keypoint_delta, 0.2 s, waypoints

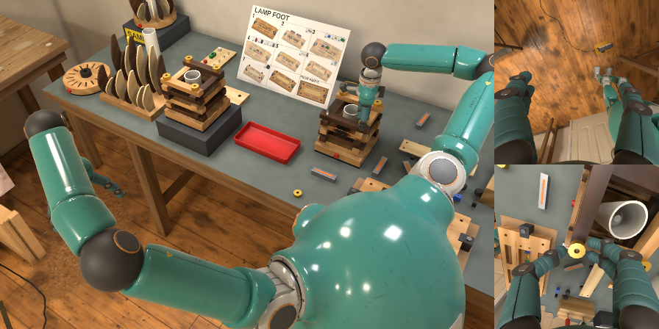R 311 925 1045, 0 100 -1, 24 1 97, 30, tips 0 -24 145, 12 23 146, -12 23 147. L -392 755 601, 0 100 1, 84 -1 54, 126, tips 0 75 145, 12 -74 147, -12 -74 147. Base. Camera 1112, -4 73 69, 100 5 0

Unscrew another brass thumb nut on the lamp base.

R500501500476500531523500471t500508500i500493500m500492500 L501499501499502498498500499 B500500500
